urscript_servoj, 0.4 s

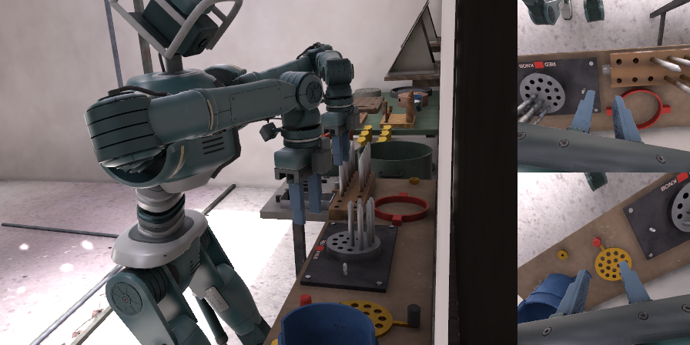R joints 121 59 -108 121 -73 89 -103, 374 -232 200, 1 0 -100, 30 95 0, 44. L joints 107 49 -96 124 -78 90 -123, 362 170 175, 1 1 -100, 29 96 1, 26. Torso joints 406. Base. Camera 585 -1039 540, -33 90 -30, 94 32 -8
servoj([2.1058, 1.0224, -1.8873, 2.1191, -1.2698, 1.5509, -1.7893]) # right
rq_move(154) # right
servoj([1.8603, 0.8621, -1.6753, 2.1601, -1.3576, 1.5686, -2.1470]) # left
rq_move(195) # left
set_torso([0.406])
set_base([0.000, 0.000, 0.0000])

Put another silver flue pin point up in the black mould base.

servoj([1.8425, 1.2054, -1.6636, 2.2617, -1.4055, 1.6464, -2.4618]) # left
